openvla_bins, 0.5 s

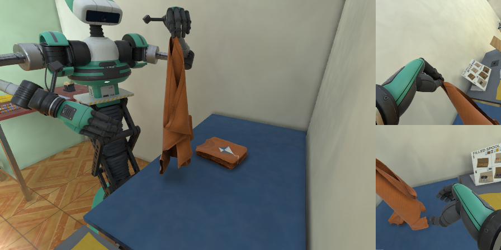R -236 -8 599, 57 29 77, 72 28 -64, 57, tips 15 11 124, 21 83 125, 4 83 125, -13 84 121, -28 85 109. L -42 -299 640, 14 93 -34, -14 36 92, 0, tips 15 -43 124, 22 -49 125, 5 -50 126, -12 -47 122, -28 -49 109. Base. Camera 585, 1 -91 -41

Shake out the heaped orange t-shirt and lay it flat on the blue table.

128 128 128 128 128 128 152 128 128 128 128 128 128 128 128 128 128 128 128 128 128 128 128 128 128 128 128 128 0 128 128 128 128 128 128 128 128 128 128 128 128 128 128 128 128 128 128
